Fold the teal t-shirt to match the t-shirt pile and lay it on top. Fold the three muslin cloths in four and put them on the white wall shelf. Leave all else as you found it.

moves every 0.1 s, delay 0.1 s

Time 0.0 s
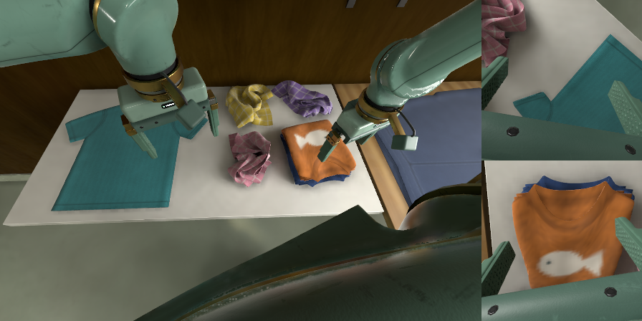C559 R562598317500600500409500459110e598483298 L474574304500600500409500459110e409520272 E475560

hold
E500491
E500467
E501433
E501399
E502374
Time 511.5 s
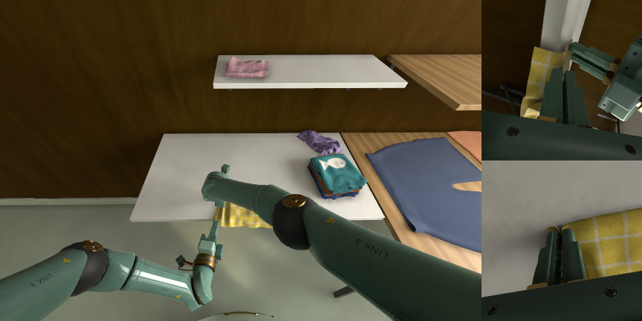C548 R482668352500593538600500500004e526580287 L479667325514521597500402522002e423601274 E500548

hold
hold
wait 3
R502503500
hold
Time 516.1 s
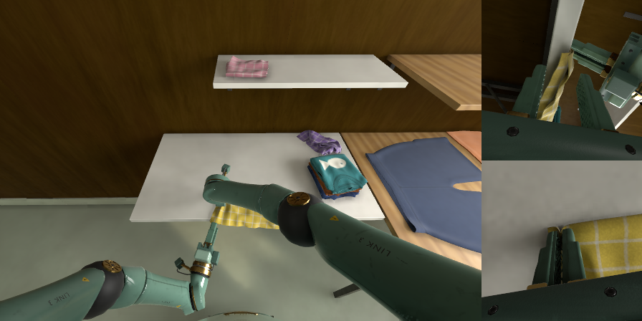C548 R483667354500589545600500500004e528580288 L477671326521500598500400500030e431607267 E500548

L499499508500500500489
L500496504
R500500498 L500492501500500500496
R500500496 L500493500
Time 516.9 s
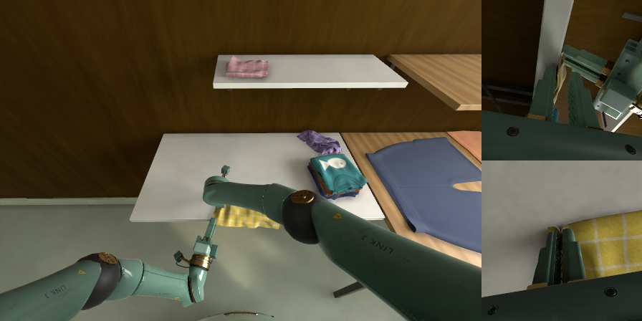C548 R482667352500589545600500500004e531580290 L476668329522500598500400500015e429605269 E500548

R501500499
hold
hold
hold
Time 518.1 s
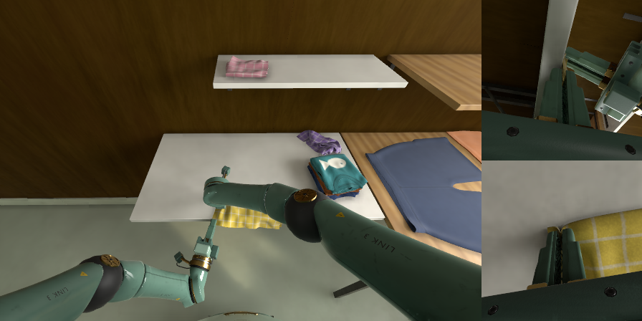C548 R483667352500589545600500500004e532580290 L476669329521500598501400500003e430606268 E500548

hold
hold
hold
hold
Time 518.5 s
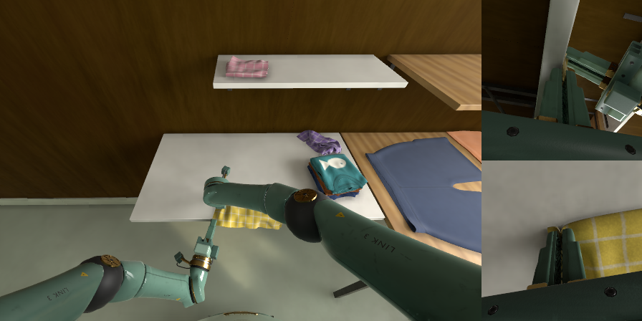C548 R483667352500589545600500500004e532580290 L476670328521500598500400500003e431606268 E500548

R500500500
R500502501
R500503501
R500503501
R500503500500500500505
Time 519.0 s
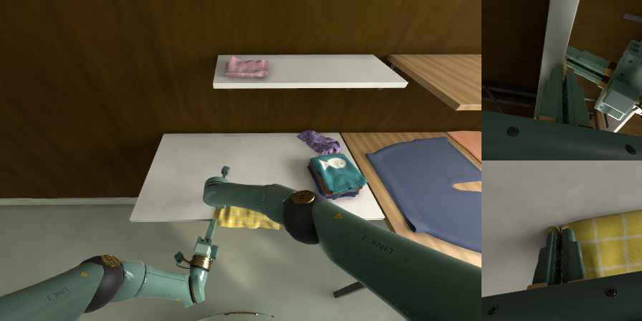C548 R483668353500589545600500500004e530581289 L476670329521500598501400500003e431606269 E500548

R500501499
hold
hold
R500502499500500500495
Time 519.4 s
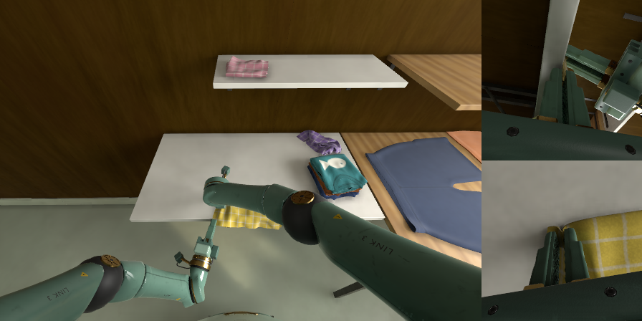C548 R483668353500589545600500500008e531580289 L476670328521500598501400500003e431606268 E500548

hold
hold
hold
R500503500
hold
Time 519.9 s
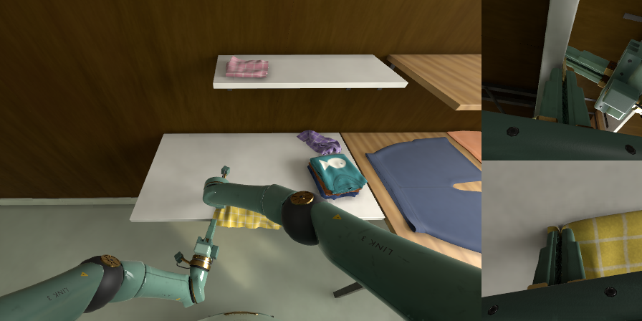C548 R482668353500589545600500500003e530581289 L476670329521500598501400500003e431606268 E500548

R501502499
hold
hold
hold
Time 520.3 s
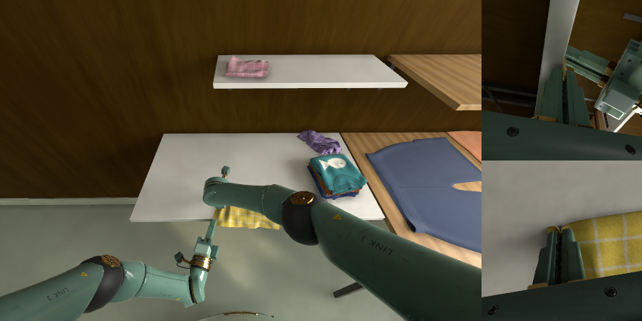C548 R483668353500589545600500500003e530581289 L476670329521500598500400500003e431606268 E500548

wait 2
R501501499 L500497500500500502500
R501498499 L500494500500500503500
R501494500 L501490501500500505500
R502490500 L502487501500500507500
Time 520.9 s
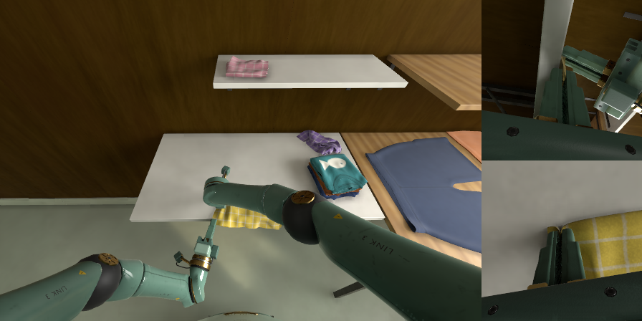C548 R483667353500589545600500500003e532580290 L476668329521501598503400500003e428605270 E500548

R503487500 L503484500500500508500e489489513
R503486500 L503482500501500508500
R504484501 L504481501501500508500
R504483501 L504480502500500508500
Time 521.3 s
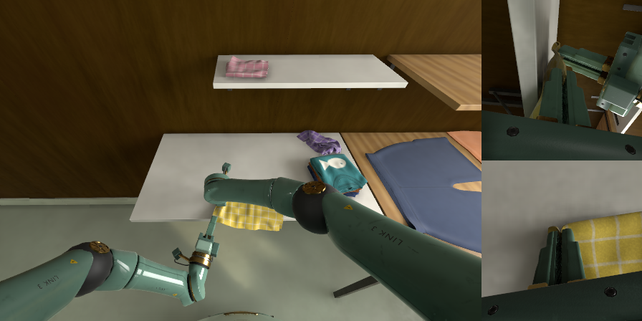C548 R484662353500589545600500500003e538577295 L477662329521503598515401500003e423600275 E500548

R505482501 L506478501500501510500
R505482500 L506477501501500512500
R507480501500501500500 L508475502501500513500
R508478501 L510473502501500514500e496485516
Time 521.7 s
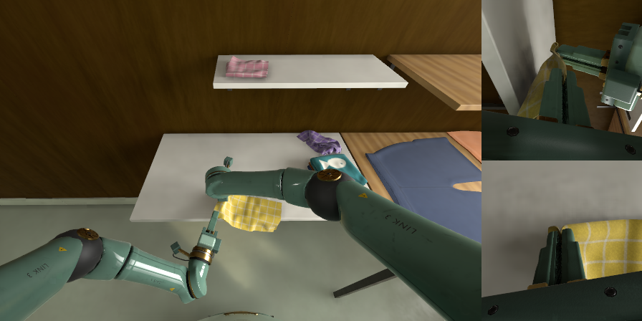C548 R486655353500589545600500500003e545573299 L480652329520507598530405500003e419595280 E500548

R509476502 L511471502500500514500
R510475502 L512471502500500514500
R511474502 L513469503501500514500
R511473502e518481509 L514467503501500514500
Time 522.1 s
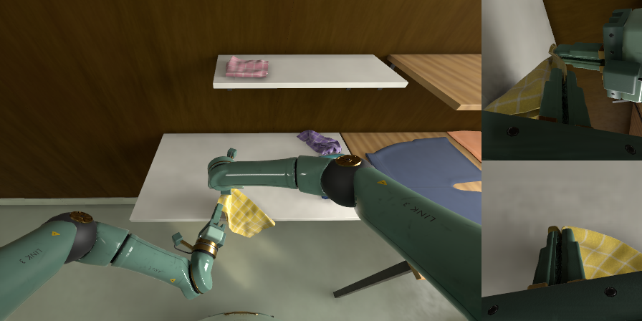C548 R490644354500589545600500499003e552568303 L484640330519511598549413500003e418589286 E500548

R511472502 L515466503501499514500
R512471503 L514466503500499514500e506486514
R512470503 L514466503500500513500e507485514
R511470503 L514466503500500512500e507486512
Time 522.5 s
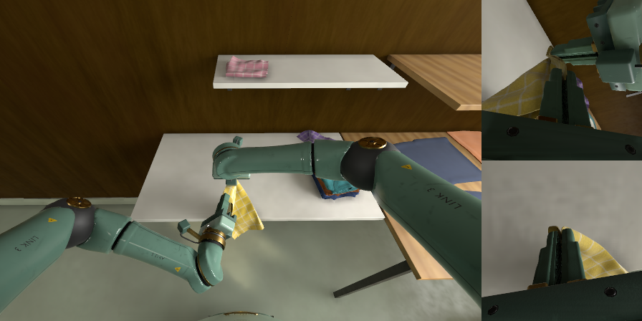C548 R494633355500589546600500499003e560560306 L490626332516514598565424500003e419583292 E500548

R511468503500500500500 L515465503501500511500e508489510
R512467503 L515463503501500510500e509489510
R514465504 L516462504501500509500e510489510
R514464505501500500500 L517461504500500509500e512489510
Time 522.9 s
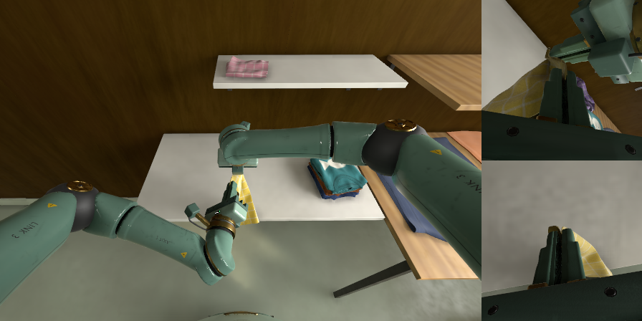C548 R499619356500589546600500500003e567551308 L496612333514516598577436500003e423578296 E500548

R513463505 L516461504500499509500e512489510
R512461505 L515460505500499509500
R511461506 L513460506501500507500
R509462507 L511461506501500506500
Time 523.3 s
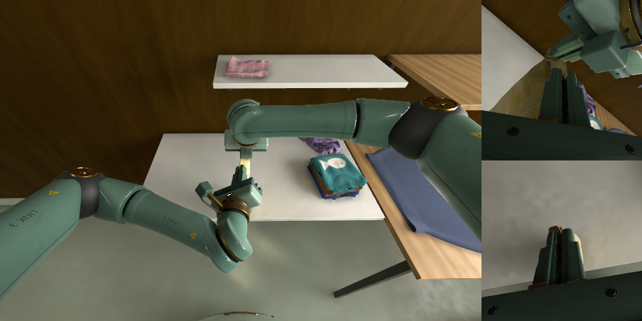C548 R504604358500589547600501500003e573542308 L503596335511518598584446500003e428573300 E500548

R509462508501501500500 L509460507e508484509
R508461508 L508460508
R507461510502500500500 L508460509500500500500
R507461511 L507460510
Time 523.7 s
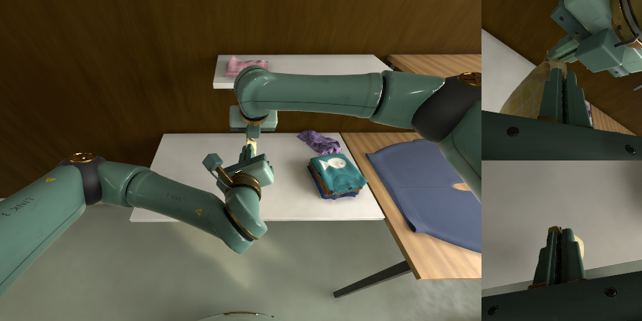C548 R508588362500588547600501499003e575534308 L506580338511518598586450500003e431567303 E500548

R506460512 L506460511e506479509
R505461512501500499500 L505461512e505478508
R504468511502500499500 L504468510e504481506
R502476508 L502475507e502485504
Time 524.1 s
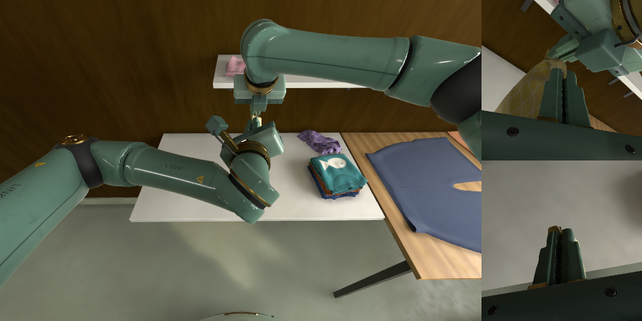C548 R510572366500587549600500500003e575526307 L509564343511518598587450500003e433559306 E500548

R501488504 L501487503
hold
hold
hold
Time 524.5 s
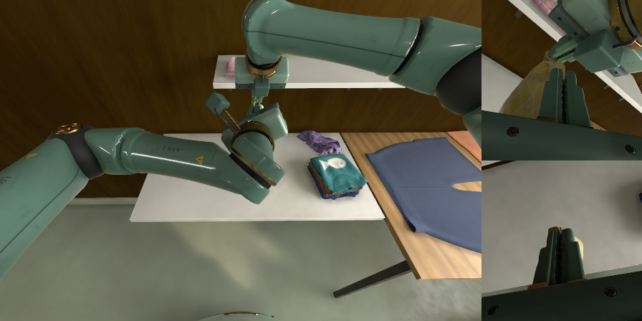C548 R511567368500587550600500500003e575525307 L509559345511518598586450499003e433557307 E500548

R500499499
L499499499
R500498500 L499498499
R500495500e500497499 L500495499e501503497
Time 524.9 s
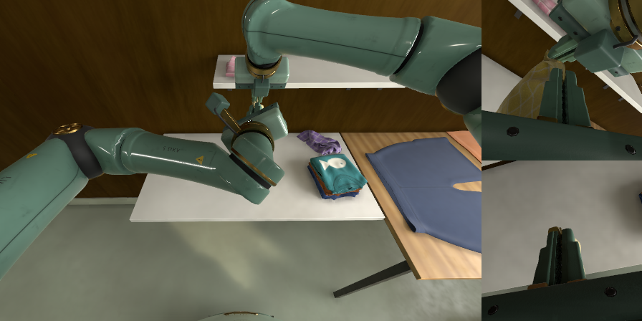C548 R511567368500587550600500500003e575524307 L509559345511518598586450499003e433557307 E500548

R500490499e500494499 L500490499e501504495
R500485499e500489498 L500484498e501499493
R500481499e499486497 L500480498e501493493
R500476499e498482497 L500476499e501489493
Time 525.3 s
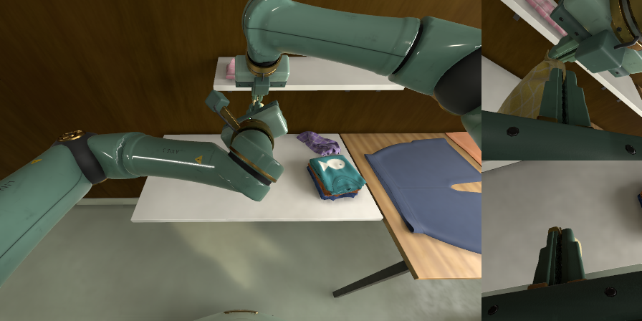C548 R511566369500587550600500500003e574524307 L509558346511518598586450499003e433560306 E500548

R500474499e498481497 L500474499e502489493
R500475500e498481497 L500475499e502487494
R500478500e499482497 L500478499e501485494
R500478500501500500500e499481497 L500478499e501484495
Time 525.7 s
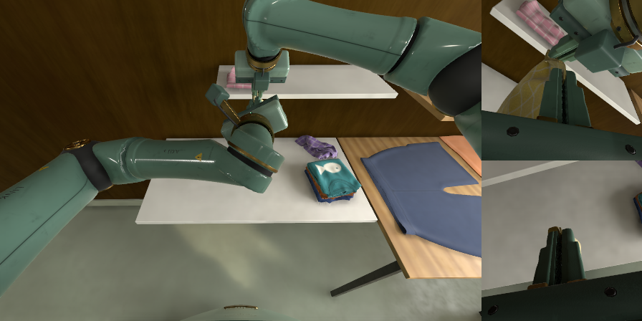C548 R511565371500587550600500500003e574525308 L509557348511518598586450500003e434564305 E500548

R500479500e499481498 L500478499e501484495
R500479499e499481498 L500478499e501484495
R500480499e499482498 L500479499e500483495
R500478500e498481498 L500479499e500482495
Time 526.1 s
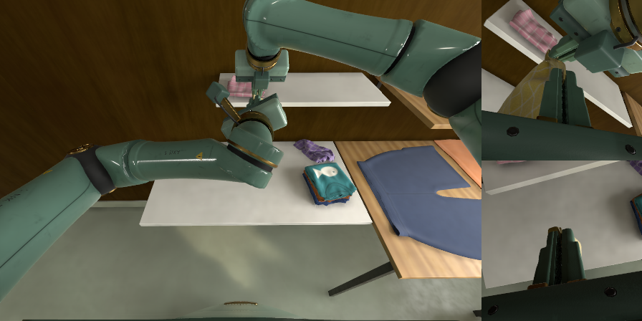C548 R511565372500586550600500500003e573526309 L509557349511518598586450500003e434566305 E500548

R500478500e498480498 L500478499e501482496
R499478500e498480498 L500477499e501483496
R500478500e498481499 L500478499e501484496
R500478500e499481499 L500479499e501484496
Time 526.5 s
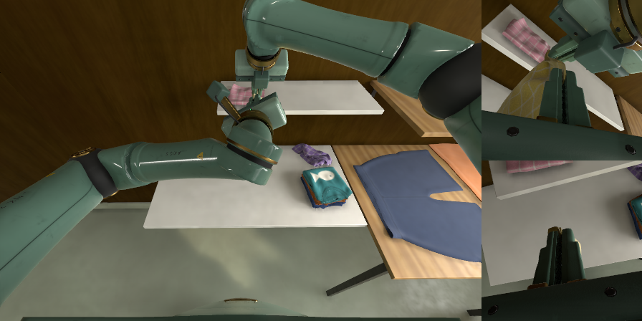C548 R511565374500587550600500500003e572527309 L509557350511518598586450499003e435568304 E500548

R500478500e499481499 L500478499e501483496
R500478499e499480499 L500477499e501483496
R500478499e499480499 L500477499e502483496
R500479500e499480499 L500478499e502483496
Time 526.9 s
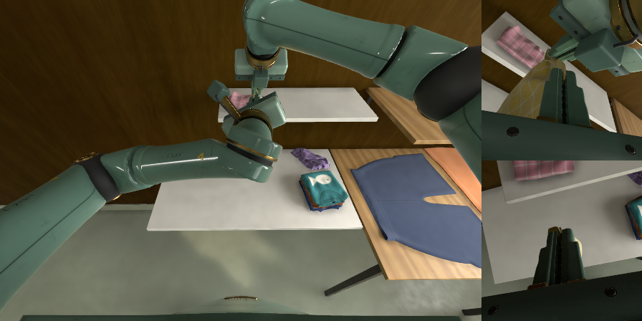C548 R511565375500587550600500500003e572528310 L509557351511518598586450499003e435570303 E500548

R500478500e499480499 L500478499e502483496
R500477500e499480499 L500478500e502484496
R500478500e499481499 L500478499e502485496
R500479500e499482500 L500478499e502485496
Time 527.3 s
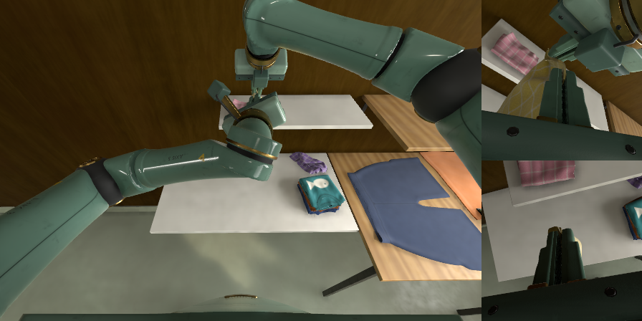C548 R511565375500587550600500500003e572529310 L509557352511518598586450499003e436572302 E500548

R500479500e499482500 L500478499e502486495
R500480499e500482500 L500479499e502486495
R500483499e500483500 L500483499e502488494
R500487500e500488500 L500487499e502492494
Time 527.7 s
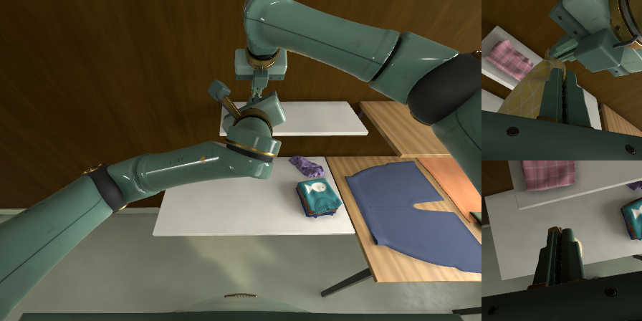C548 R511566376500586550600500500003e571531310 L509558352511518598586449499003e437576301 E500548

R500492500 L500492499e503499494
Le503503496
hold
hold
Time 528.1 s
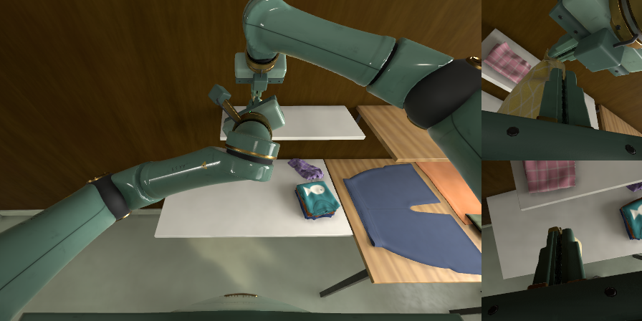C548 R511568376500587550600500500003e571533310 L509560353511518598586450500003e438580299 E500548

hold
hold
B501500500
B503499500
B506497500
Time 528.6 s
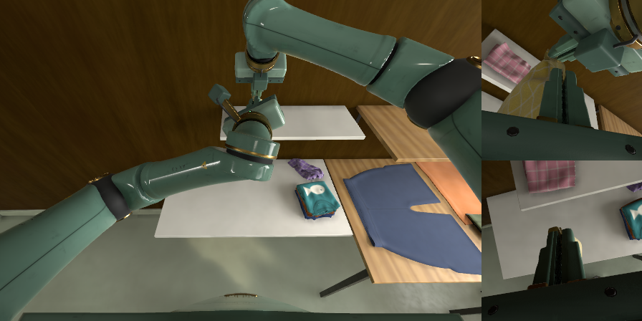C548 R511567376500586550600500500003e571533311 L509559353511517598586449499003e438580299 E500548

B510495500
B513494500
B516493500
B518492500
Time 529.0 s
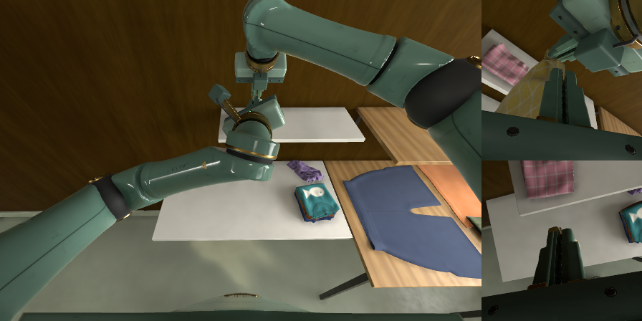C548 R511567376500586550600500500003e571533310 L509559353511517598586450499003e437580299 E500548

B520491499
B523491499
B525490500
B526489500
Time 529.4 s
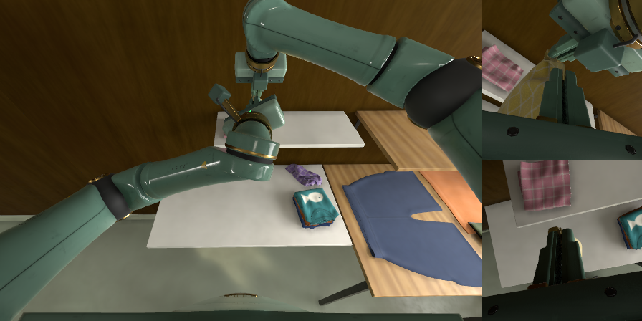C548 R511567376500586550600500500003e571533311 L509559353511517598586450499003e438580299 E500548

B526488500
B527488499
B528488499
B528488499
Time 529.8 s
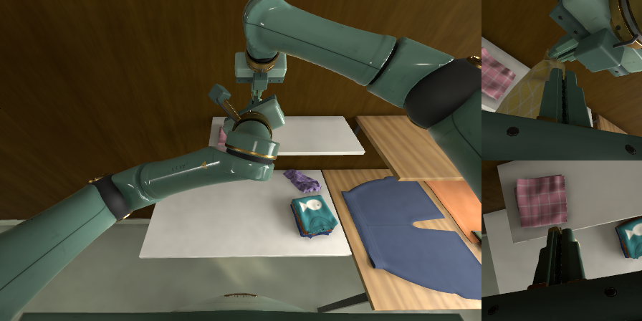C548 R511567376500586550600500500003e571533311 L509559353511517598586450499003e437580299 E500548

B527488500
B526489500
B525489500
B523490500
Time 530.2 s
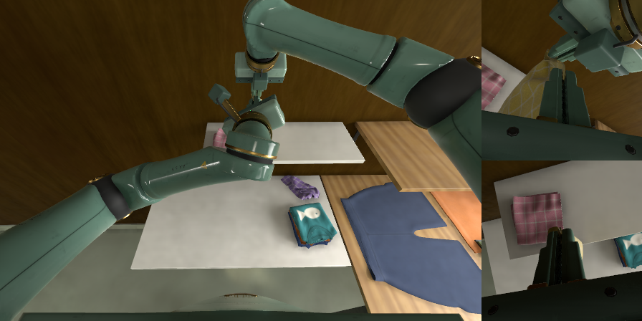C548 R511567376500587550600500500003e571533310 L509559353511518598586450499003e438580299 E500548

B521491500
R500499499 B519492499
B516493499
B513494500
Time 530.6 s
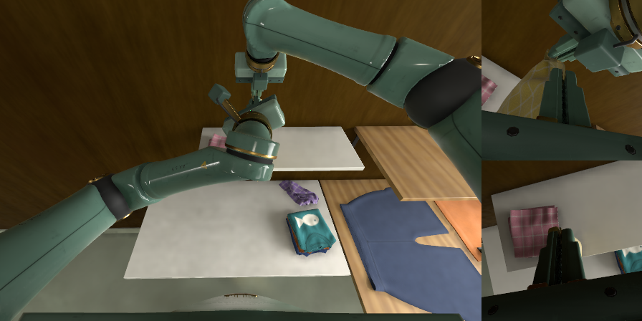C548 R511567376500587550600500500003e571533310 L509559353511518598586450499003e437580299 E500548

B511495500
B508497500
hold
hold
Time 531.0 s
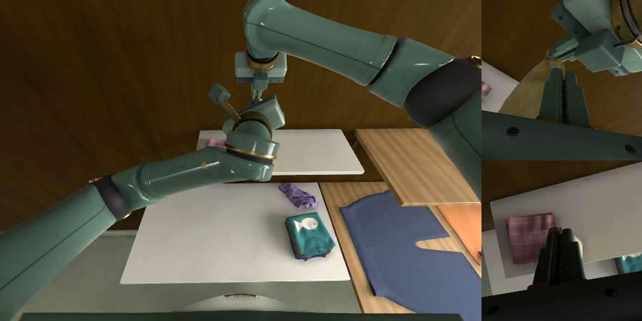C548 R511567376500587550600500500003e571533310 L509559352511518598586450500003e437580299 E500548

R499499498500500500500
hold
hold
hold
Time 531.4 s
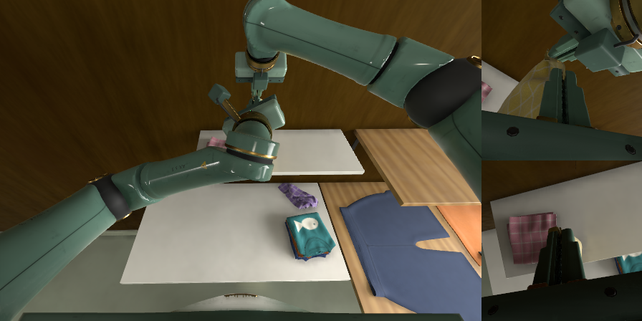C548 R511567376500587550600500500003e571533311 L509559353511517598586449499003e438580299 E500548

hold
hold
hold
hold
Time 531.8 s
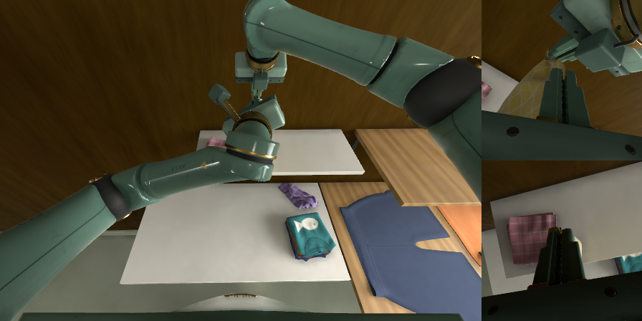C548 R511567376500587550600500500003e571533310 L509559353511517598586449499003e438580299 E500548

hold
R499500507 L499500507
R498500515 L498500514
R496500522 L497501521
